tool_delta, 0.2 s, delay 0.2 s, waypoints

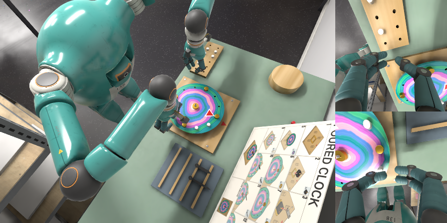R -55 677 277, 1 100 1, -60 1 -80, 15, tips 0 -17 130, 12 15 130, -12 16 130. L 46 684 519, 0 100 0, 65 0 -76, 16, tips 0 17 146, 12 -17 147, -12 -16 146. Base. Camera 1594, -9 90 42, 100 10 0

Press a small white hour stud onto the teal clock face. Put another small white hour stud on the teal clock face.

R501490506500500500501t500500500i500500500m500500500 L549475509500500465499t500500500i500500500m500500500 B500500500
